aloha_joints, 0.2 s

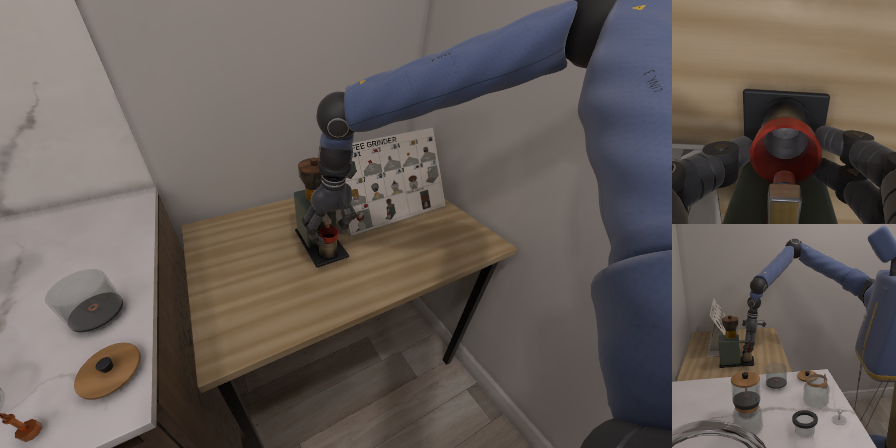R joints 119 36 -126 111 -61 6 63, 774 -206 104, 17 3 -99, -14 99 0, 50, tips 0 -37 176, 15 36 178, -15 36 178. Torso joints 564. Base. Head -17 37. Camera 140 -31 634, 76 -23 -61, -30 -96 0
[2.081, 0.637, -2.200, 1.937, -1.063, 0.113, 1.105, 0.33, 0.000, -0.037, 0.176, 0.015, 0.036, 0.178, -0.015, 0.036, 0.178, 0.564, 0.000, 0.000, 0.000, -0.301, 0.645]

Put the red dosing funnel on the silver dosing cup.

[2.066, 0.629, -2.204, 1.916, -1.052, 0.105, 1.095, 0.23, 0.000, -0.027, 0.174, 0.015, 0.028, 0.176, -0.015, 0.028, 0.176, 0.565, 0.000, 0.000, 0.000, -0.299, 0.646]
